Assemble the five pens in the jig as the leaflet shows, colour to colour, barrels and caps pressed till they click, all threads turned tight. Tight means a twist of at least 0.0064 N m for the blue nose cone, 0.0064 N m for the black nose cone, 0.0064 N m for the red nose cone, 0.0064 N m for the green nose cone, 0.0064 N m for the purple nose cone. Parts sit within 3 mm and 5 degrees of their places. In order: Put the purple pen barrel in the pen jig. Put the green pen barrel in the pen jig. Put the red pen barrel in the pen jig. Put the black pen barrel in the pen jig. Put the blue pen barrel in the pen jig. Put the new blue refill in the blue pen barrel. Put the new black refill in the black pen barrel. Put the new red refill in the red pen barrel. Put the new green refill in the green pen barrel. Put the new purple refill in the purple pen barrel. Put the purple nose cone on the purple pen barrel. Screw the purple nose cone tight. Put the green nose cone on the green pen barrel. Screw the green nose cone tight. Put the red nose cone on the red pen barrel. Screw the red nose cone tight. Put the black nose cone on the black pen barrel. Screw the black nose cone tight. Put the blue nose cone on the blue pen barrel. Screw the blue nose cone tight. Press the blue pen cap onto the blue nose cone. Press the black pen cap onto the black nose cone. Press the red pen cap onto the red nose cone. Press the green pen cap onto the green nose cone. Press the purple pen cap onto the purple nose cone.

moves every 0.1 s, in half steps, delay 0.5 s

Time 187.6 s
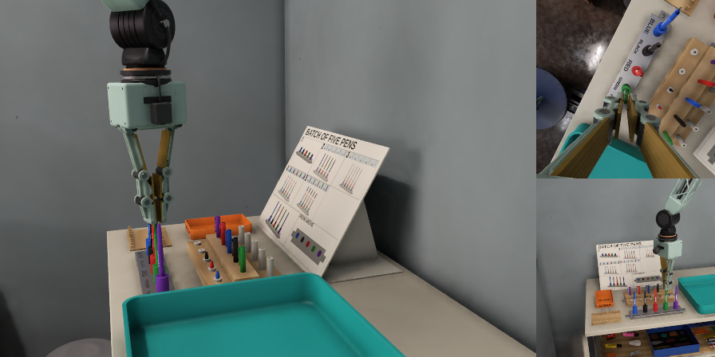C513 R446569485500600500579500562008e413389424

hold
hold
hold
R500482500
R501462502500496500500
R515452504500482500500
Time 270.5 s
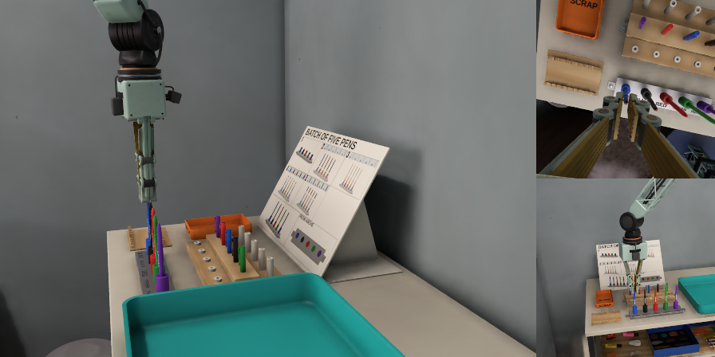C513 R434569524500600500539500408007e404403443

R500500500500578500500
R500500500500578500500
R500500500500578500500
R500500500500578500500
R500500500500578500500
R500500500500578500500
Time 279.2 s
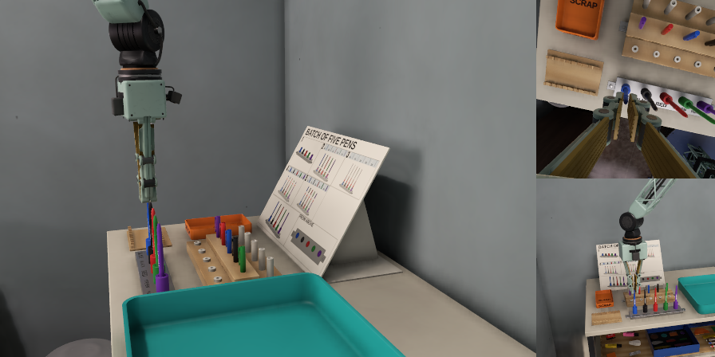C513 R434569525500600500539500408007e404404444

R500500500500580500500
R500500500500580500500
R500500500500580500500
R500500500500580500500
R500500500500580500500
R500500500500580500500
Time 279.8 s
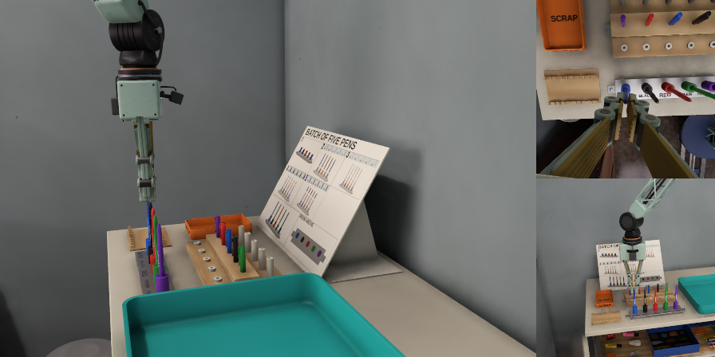C513 R434569525500600500514500401007e404404444

R500500500500580500500
R499500498500582500500
R499500498500582500500
R500500500500580500500
R500500500500580500500
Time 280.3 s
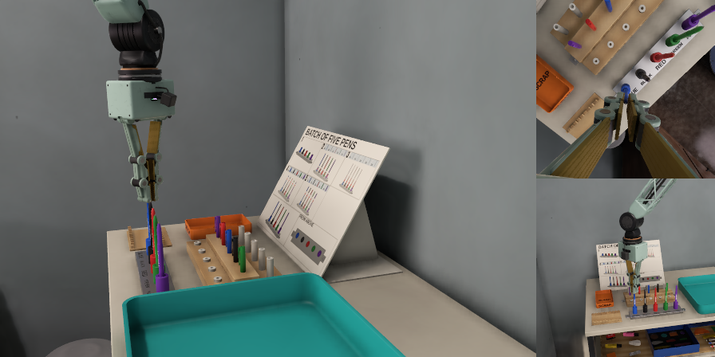C513 R434569525500600500434500424007e404403444

R500500500500580500500
R500500500500580500500
R500500500500580500500
R500500500500580500500
R500500500500580500500
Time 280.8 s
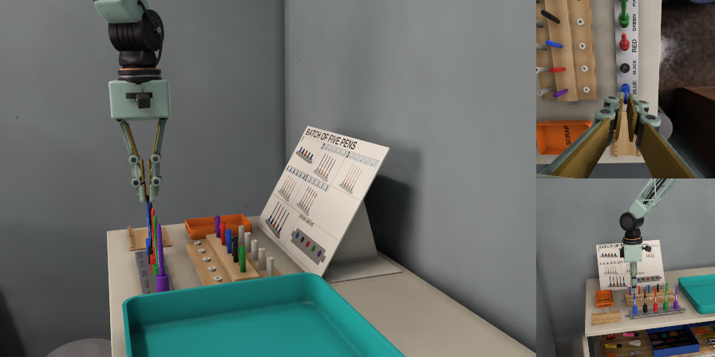C513 R434569525500600500400500492007e404403444

R500500500500580500500
R500500500500580500500
R500500500501580502500
R500500500501580502500
R500500500500580500500
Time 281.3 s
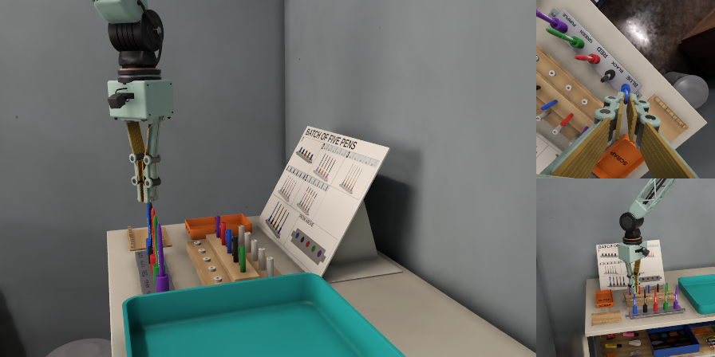C513 R434569525500600500424500564007e404403444

R500500500500580500500
R500500500500580500500
R500500500500580500500
R500500500500580500500
R500500500500568500500
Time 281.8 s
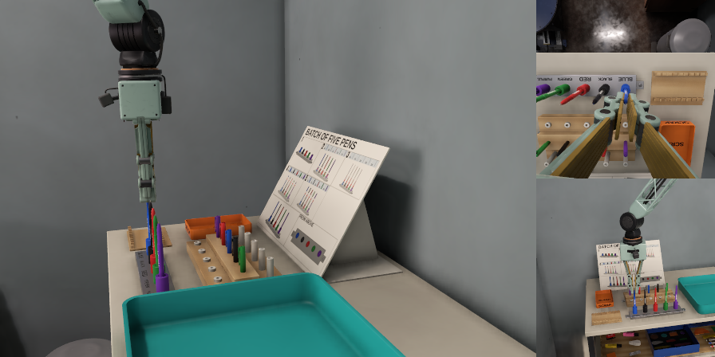C513 R434569524500600500491500600007e404403444

R500500500500548500500
R500500500500528500500
R500500500500514500500
R500500500500506500500
hold
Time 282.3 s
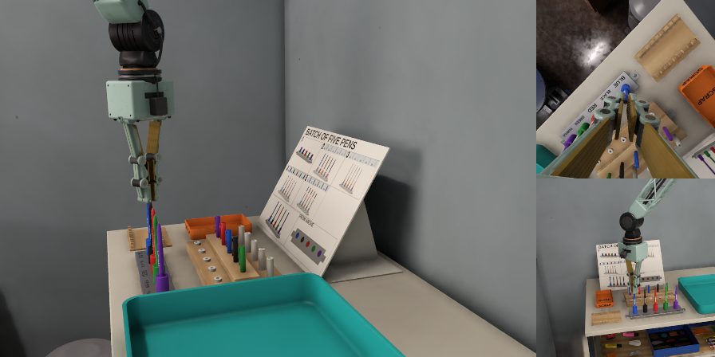C513 R434569525500600500557500582007e404403444

hold
R500500500500532500500
R500500500500566500500
R500500500500578500500
R500500500500574500500
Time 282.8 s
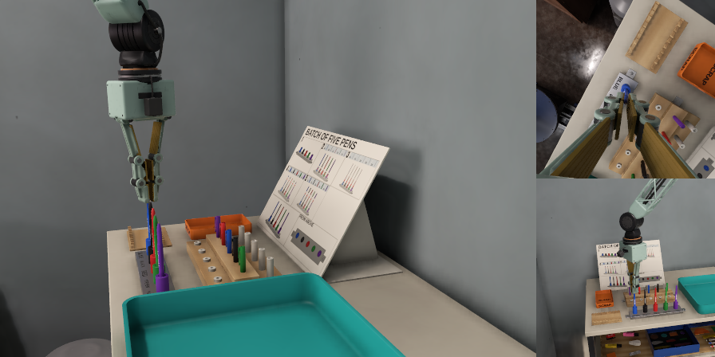C513 R434569524500600500577500564007e404404444

R500500500500556500500
R500500500500536500500
R500500500500520500500
R500500500500510500500
hold
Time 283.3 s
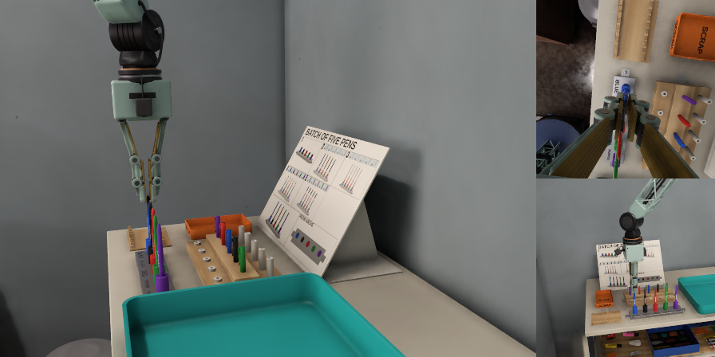C513 R434569524500600500597500523008e404404444

hold
R500500500500500500507
hold
hold
hold
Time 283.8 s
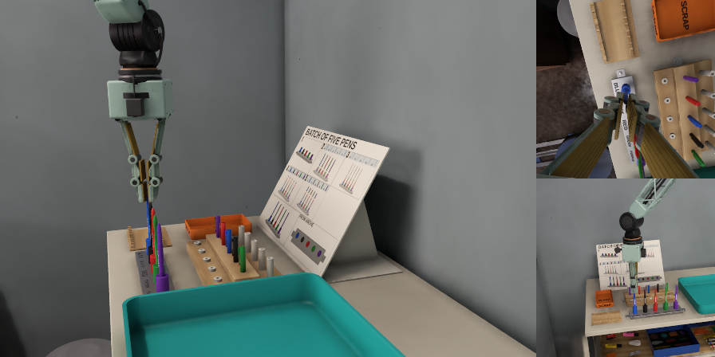C513 R434569524500600500600500496008e404404444

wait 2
R500482500
R501464502500498500500
R508454502500488500500
R518462502500474500504
R537478494500456500500
